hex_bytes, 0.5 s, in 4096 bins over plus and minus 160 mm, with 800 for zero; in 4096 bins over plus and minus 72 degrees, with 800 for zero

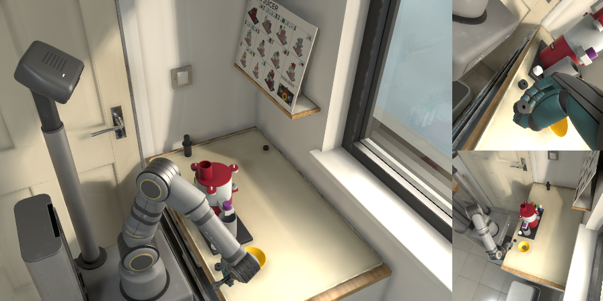R 2 1116 791, 0 100 0, -28 0 96, 20, tips 13 23 104, 18 56 105, 3 55 105. Base. Camera 1177, 0 62 78, 100 0 0

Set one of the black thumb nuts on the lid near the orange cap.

84AAF032680280267EF1A8018168007F77EC8047FF7EA7F9800800800
